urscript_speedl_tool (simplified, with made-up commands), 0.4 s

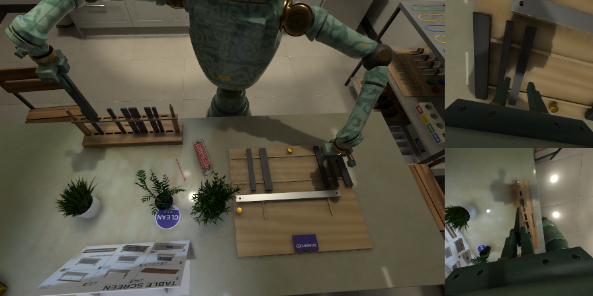R -548 627 590, 0 100 -2, -6 2 100, 9. L 505 927 450, 2 100 0, -100 2 -6, 35. Base. Camera 1013, 2 88 48, 100 -2 0

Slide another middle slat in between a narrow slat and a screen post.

right: speedl(in_tool([0.008, 0.049, 0.009, 0.00, 0.00, 0.00]), a=5)
right: rq_move(255)
left: speedl(in_tool([0.010, 0.002, 0.094, 0.00, 0.00, 0.00]), a=5)
left: rq_move(175)
set_base([0.000, 0.000, 0.000])
